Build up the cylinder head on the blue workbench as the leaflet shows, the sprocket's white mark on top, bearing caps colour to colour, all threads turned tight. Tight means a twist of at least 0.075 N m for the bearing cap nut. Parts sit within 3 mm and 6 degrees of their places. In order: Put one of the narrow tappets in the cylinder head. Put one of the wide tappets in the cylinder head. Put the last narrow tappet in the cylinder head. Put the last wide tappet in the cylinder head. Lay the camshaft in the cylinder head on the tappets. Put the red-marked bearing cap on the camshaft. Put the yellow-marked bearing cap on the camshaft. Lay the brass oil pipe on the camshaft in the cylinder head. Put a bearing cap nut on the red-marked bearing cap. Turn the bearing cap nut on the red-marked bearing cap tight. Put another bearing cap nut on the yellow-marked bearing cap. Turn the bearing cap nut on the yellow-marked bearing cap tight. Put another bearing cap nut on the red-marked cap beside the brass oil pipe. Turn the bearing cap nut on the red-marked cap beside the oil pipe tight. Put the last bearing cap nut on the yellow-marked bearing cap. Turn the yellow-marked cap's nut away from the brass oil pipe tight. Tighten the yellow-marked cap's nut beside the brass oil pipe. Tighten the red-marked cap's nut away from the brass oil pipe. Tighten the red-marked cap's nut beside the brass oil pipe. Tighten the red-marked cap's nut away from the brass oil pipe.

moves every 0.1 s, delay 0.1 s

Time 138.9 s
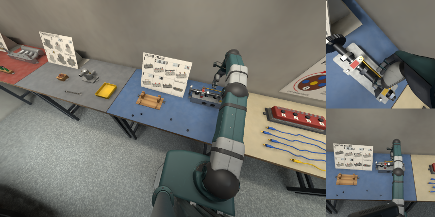C558 R601655402484578439520563575020t515529624i521565625m504565626e578592327

R500475500
R500480500500500500500
R500487500
hold
hold
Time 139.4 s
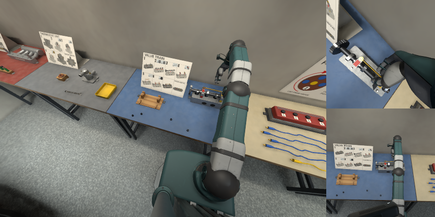C558 R601643402484578440520562576020t515529624i521565625m504565626e577590327

hold
Ri500501500
Rt500493501i500509502m500493495
Rt500479502i498524502m501482480
Rt500467500i495533499m502479463
Rt501467497i495530496m502487461
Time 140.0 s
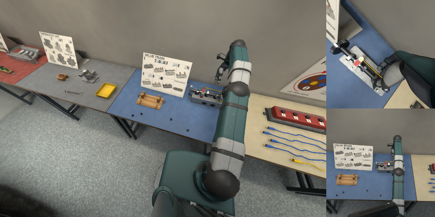C558 R601643402484578440520562576029t515522626i521575628m504555618e577590327

Rt500478496m501497475
Rt500489498m500500488
Rm500500495
Rm500501495
Rm500501497
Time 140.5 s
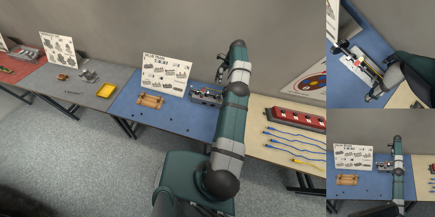C558 R601643402484578440520562576071t515488623i516605624m506543577e577590327

hold
hold
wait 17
R493501501503499499500t500504501i499497501
R486503503507498498500t500509502i499489502
R484504502511499496500t500508501
